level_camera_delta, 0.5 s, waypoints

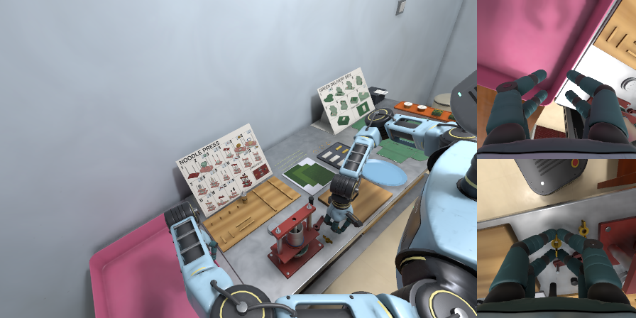R 245 787 518, 0 100 0, -92 0 -40, 0, tips 19 -6 130, 19 7 131, -19 6 131, -19 -7 130. L -226 657 358, 0 100 0, 50 0 87, 28, tips 18 22 131, 19 -22 131, -19 -23 131, -19 23 131. Base. Camera 832, -11 61 79, 98 17 0

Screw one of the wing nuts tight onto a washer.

R429299469500505500500t500526482i500461466m500462467r500538468 L500500500500500500501t500500500i500500500m500500500r500500500 B500500500
